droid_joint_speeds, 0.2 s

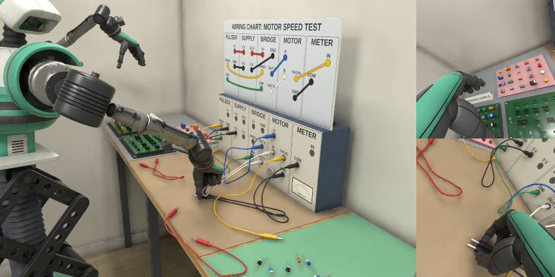R joints 85 105 -109 106 120 -32 -47, 358 -456 16, -4 9 -99, 91 42 0, 8, tips 14 31 124, 16 64 125, 7 44 66, -10 42 58, -21 40 53. L joints 98 40 -62 108 65 -101 58, 512 113 353, 0 0 -100, -100 0 0, 96, tips 15 12 123, 21 -106 124, 4 -106 125, -13 -107 122, -28 -104 102. Torso joints 254. Base. Camera -320 -1164 510, 67 67 -31, 70 -71 -1

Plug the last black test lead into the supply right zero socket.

[-0.14, 0.12, 0.06, 0.33, -0.26, 0.16, 0.27, 1.00, 0.000, 0.000, 0.000, 0.000, 0.000, 0.000, 0.000, 0.000, 0.000, 0.000, 0.000, 0.000, 0.000, 0.000, 0.000, 0.00, 0.00, 0.00, 0.00, 0.00, 0.00, 0.00, 0.00, 0.000, 0.000, 0.000, 0.000, 0.000, 0.000, 0.000, 0.000, 0.000, 0.000, 0.000, 0.000, 0.000, 0.000, 0.000, 0.000, 0.000, 0.000, 0.00]
